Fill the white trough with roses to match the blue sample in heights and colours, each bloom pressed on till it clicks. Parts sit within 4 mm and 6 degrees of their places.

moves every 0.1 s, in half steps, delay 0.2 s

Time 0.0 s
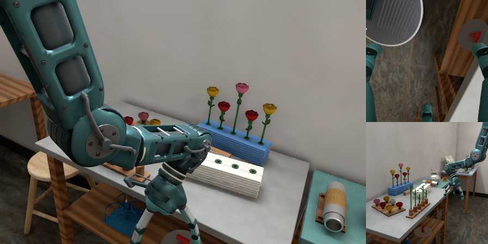C527 R500636369500600500574500567148t500416653i573542653m427542653e470551339

hold
R500496500502508499500t500506500i495497500m505497500
R499490498505520494500t500512500i490494500m510494500
R499480498508538490500i490494500m510494500
R499470496511554488500t500509500i491495500m509495500
R498460494512564489500t500506500i491495500m509495500
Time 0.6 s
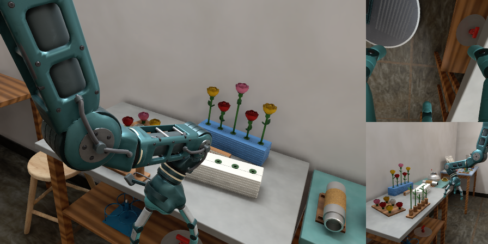C527 R500634369504600503583495555131t500426653i564537653m436537653e467552336

R500452493510568490500t500505500i491495500m509495500
R502446492508570494500t500505500i491495500m509495500
R502442492508572497500t500507500i491495500m509495500
R502438489507572500500t500508500i490495500m509495500
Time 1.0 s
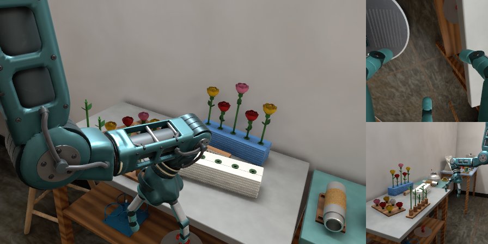C527 R500624368514599506599486509111t500433653i554531653m446531653e458553327

R505432487507572503500t500508500i490494500m510494500
R506428484506572505500t500508500i491495500m509495500
R506424481506572505500t500508500i496498500m504498500
R507420478506572508500t500508500i497498500m504498500
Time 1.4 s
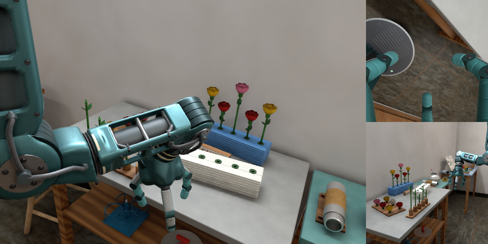C527 R501609365514599503590488457088t500443653i543525653m457525653e452553323

R510418476507572510500t500508500
R512416475508570512500t500504499i491495498m509495498
R511418473508568512500t500518496i475485492m525486492
R509430477506558508500t500503499i497498499m503499499
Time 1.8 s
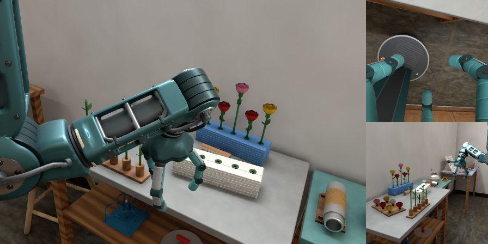C527 R503592361509600503557497418075t500452653i539523653m461522653e449553323

R508448483505542507500t500499501i507504502m493504502
R505468489502526503500t500493502
hold
R500498500500502500500i503502500m497502500
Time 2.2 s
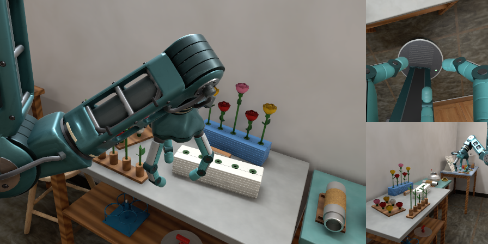C527 R504580357505600505527503404069t500455652i536521652m464521652e449553324

hold
hold
B500500503
B500500512
B500500524
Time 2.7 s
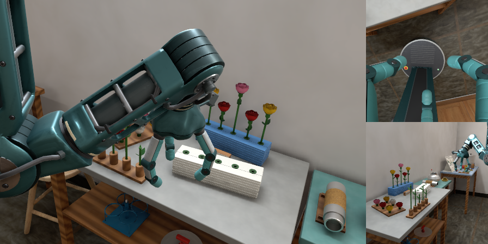C527 R504580357505600505526503404074t500455653i539523653m461523653e449553324

B500500536
B500500547
B500500557
B500500565
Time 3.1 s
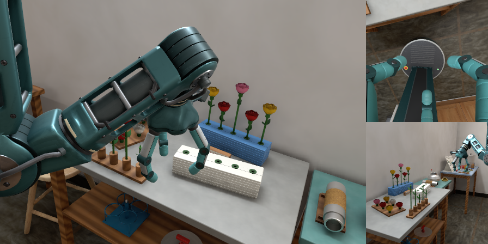C527 R499580363504600505536503407074t500455653i539523653m461523653e448553325

R498500501 B500500571
B500500576
B500500579
B500500580
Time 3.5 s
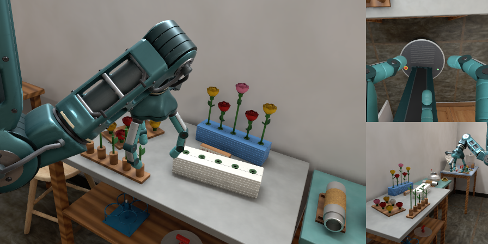C527 R488580374503600506554503416074t500455653i539523653m461523653e445553326

B500500579
B500500577
B500500572
B500500566
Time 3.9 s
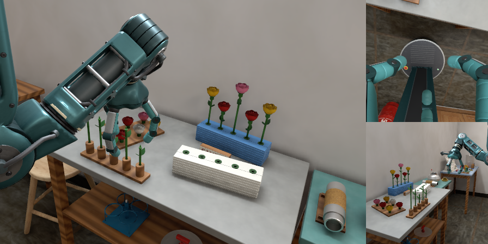C527 R472580383502600506572503431074t500455653i539523653m461523653e442553326

B500500557
B500500548
B500500537
R503500501 B500500526
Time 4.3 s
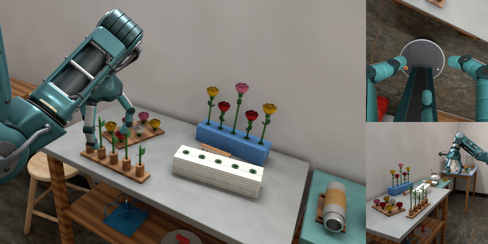C527 R459580387501600507583503444074t500455653i539523653m461523653e439553326

B500500514
B503500508
B511500514
B524501528
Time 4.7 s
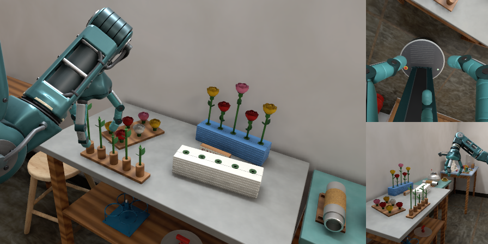C527 R455580388500600507586503449074t500455653i539523653m461523653e439553327

R499502506 B536501544
B546502556
B553503566
B558504572
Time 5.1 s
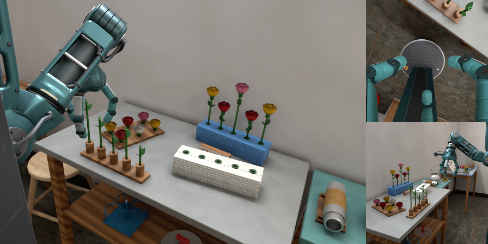C527 R447580403499600507591503459074t500455653i539523653m461523653e437553340

B560504574
B558504571
B553503565
B546503556
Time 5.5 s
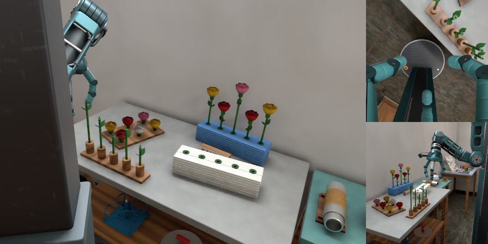C527 R427580427498600506598503479074t500455653i539523653m461523653e431553363

B536502544
B525501530
B512501513
hold
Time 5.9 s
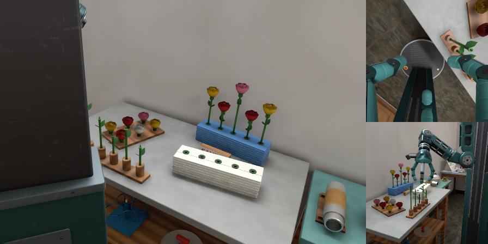C527 R410580441498600506600503493074t500455653i539523653m461523652e424553377

hold
R518498505503508501500 B500500500
R532500522503516501500
R550502541502526499500
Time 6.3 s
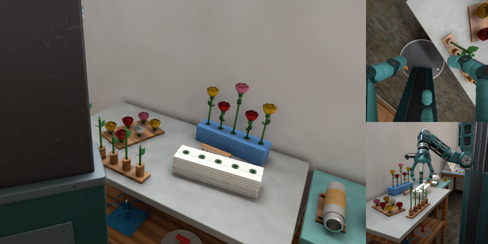C527 R412580441497600507600503491074t500455653i539523653m461523652e423553378

R567502551502532499500
R584500552504534499500
R594500552504532499500
R598508554502526499500
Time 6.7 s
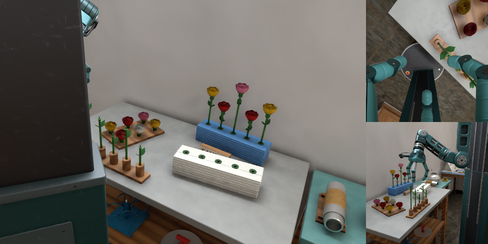C527 R425580451499600509596504471074t500455653i539523653m461523652e424554385

R593518558499520498500
R583538557496512498500
R573558557493506497500
R561574550491504497500
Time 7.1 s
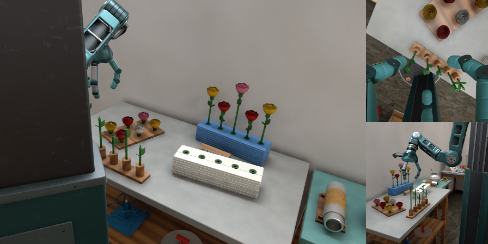C527 R444584462500600508590503456074t500455653i539523653m461523652e431552397

R548584545489506498500
R528594534493510500500
R512596525497516502500
R501582512498514501500
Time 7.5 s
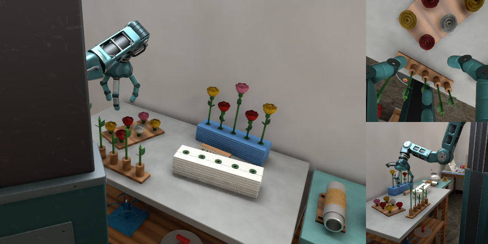C527 R455602472500600501588500452074t500455653i539523653m461523652e437550406

R498560504502508499500
R496534501
R497516499
hold
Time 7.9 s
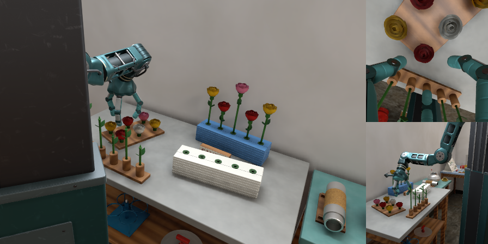C527 R455615473500600500584500446074t500455653i539523653m461523652e437550407

hold
hold
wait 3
R498498501
hold
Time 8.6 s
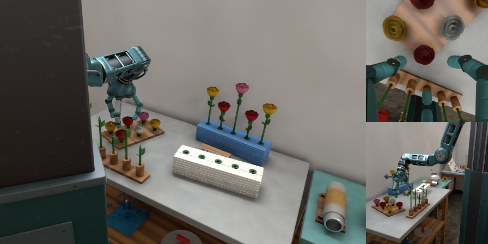C527 R455616473500600501584500446074t500455653i539523653m461523652e437550407

hold
R500500500
R500502500t500503500i498499500m502499500
R498512501t500505500i496497500m504497500
R497524502t500505500
R494536502t500505500i496497500m504497500
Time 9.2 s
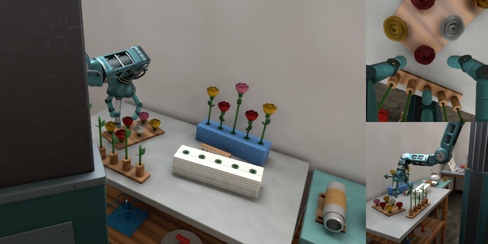C527 R455616474500600501584500446073t500456653i539522653m461522653e437550407

R495540503t500505500i496497500m504497500
R495540503t500505500i495497500m504497500
R497536502t500505500i495497500m505497500
R499536498t500505500i495497500m505497500
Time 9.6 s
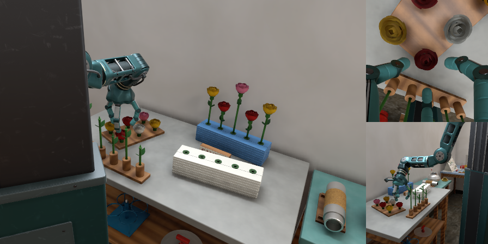C527 R454623474500600500584500446061t500462653i534519653m466519653e438549409

R500534500t500505500i495497500m504497500
R500526500t500505500i495497500m504497500
R500516500t500505500i495497500m504497500
R500508500t500499500i501500500m504497500
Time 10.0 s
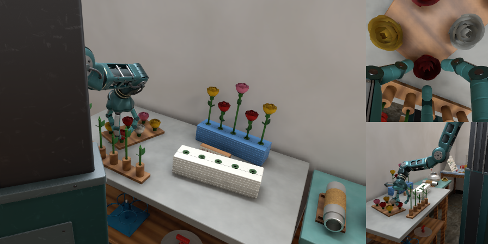C527 R454631474500600500584500446048t500468653i528516653m472516653e439548411

R500502500t500498500m505497500
Rt500501500i499499500m501500500
R500496500t500507498i492496498m505497498
R500478500500502500500t500511497i487492496m509495496
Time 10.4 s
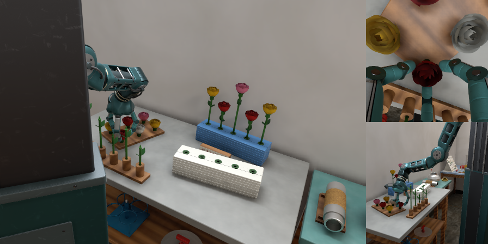C527 R454632474500600501584500446044t500469653i527516653m476514653e439548412

R502456492500506500500t500513496i484491494m513493494
R503438469500514500500
R506426445499524503500t500511496
R506420428499532503500
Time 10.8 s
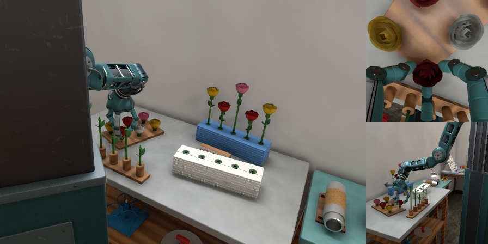C527 R454626473500600501582500443038t500473652i524514652m478513651e436550406

R505422422498536501500
R502424418498538501500
R499428421498538501500
R497436425497536499500
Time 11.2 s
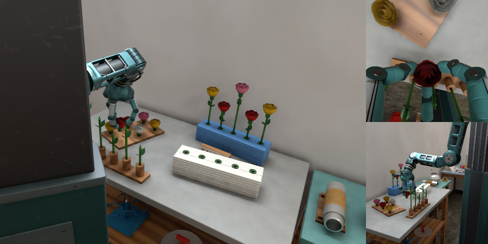C527 R455610458499600501567501426036t500473652i523513652m478513651e427553390

R496448430497534499500
R496472447499526498500
R496498466499516498500
R498510487t500507497i490495495m509495496
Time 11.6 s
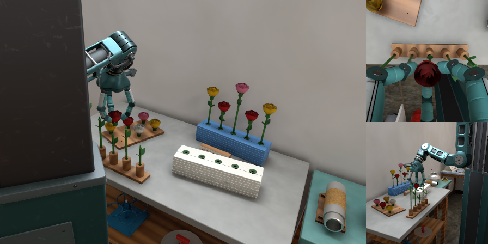C527 R454597443499600501546501411035t500474652i523513652m478513651e418553379

R501510497t500506498i492496497m507496498
hold
Ri490495497m506496498
Ri490495496
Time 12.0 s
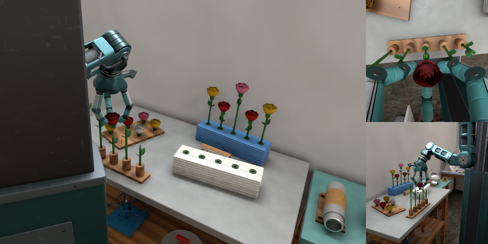C527 R454598440500600501542501409038t500473652i524514652m478513652e416553377

hold
R498502501t500510497i487494495m509494496
R497512502t500516494i479489490m517490492
R495524503t500520491i475487486m521487488
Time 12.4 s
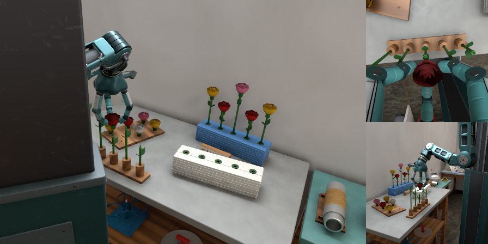C527 R454598440500600501542501409038t500472652i525514652m478513652e417553377

R497524502i475486486
R498520501i475487487
R500514500i475487487
R500514500i475487487
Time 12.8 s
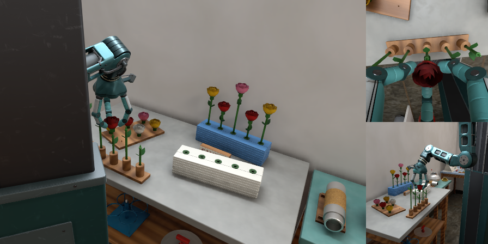C527 R453603441500600501542501409037t500473652i524514652m478512651e416553377

R500514500
R500518500
R500520500
R500520500
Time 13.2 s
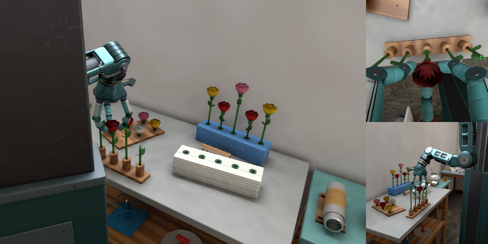C527 R453606441500600501542501409037t500473652i524514652m478512651e416553376

R499526498t500522490i472485484m523486488
R498530497t500524489i470483483m527485485
R498532497t500527487i467481480m529483482
R496530498t500526487i468482481
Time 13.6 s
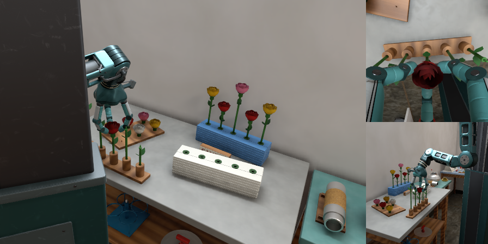C527 R454607441500600502543501409035t500473651i523513651m479512650e416553377

hold
hold
hold
R497506495t500521491i473484486m524486488
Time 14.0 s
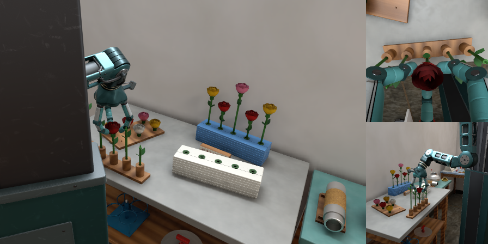C527 R454608441501600502542502409035t500474651i523513650m479512649e416553376

R497482495t500518493i477487489m520489491
R497448499t500516494i480488491m518490492
R501420502t500515495i481489492m516491493
R518420505501498497500t500514495i483490493m515491493
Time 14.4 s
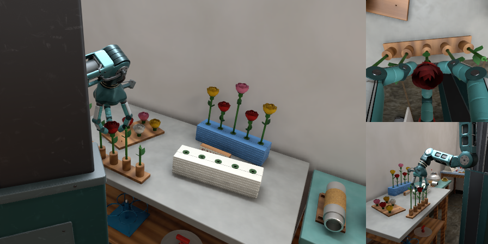C527 R453603441500600501542501409036t500473652i523514651m479512651e416553376

R539434507502494496500t500513495i484491493m514492494
R567454513504492495500t500512495i484491493m513492494
R591470516504490495500t500512496i485491494m512493495
R602484508501490497500t500511496
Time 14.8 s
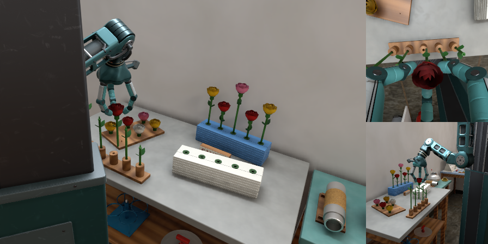C527 R461589442503600503546501411037t500473652i524514652m478512651e422554383

R606494496498490501500i486492494
R604500485495494503500
R603502481495496503500
R602502479497496502500m511493495
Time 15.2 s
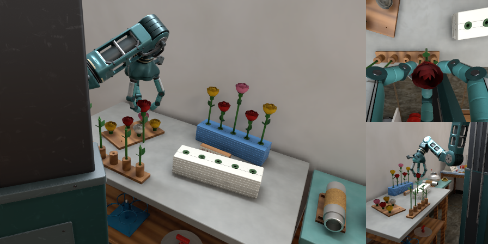C527 R483587442502600502551501414037t500473652i524514652m478512651e438552393

R603502478497496499500
R605500479
R603498481500498500500t500510496
R598492484500498500500
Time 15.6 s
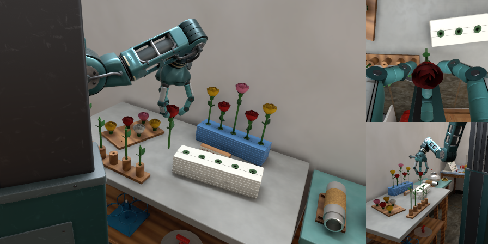C527 R505588437501600501553500415037t500473652i524514652m478513651e455547398

R589488485500498500500
R565496489
R540508495500498500500
R518512498
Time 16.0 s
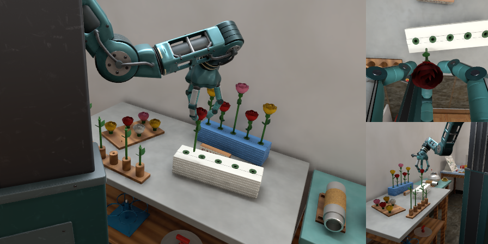C527 R523586434500600501555501416037t500473652i524514652m478512651e470539399

R506508498499500498500
hold
hold
R498500501
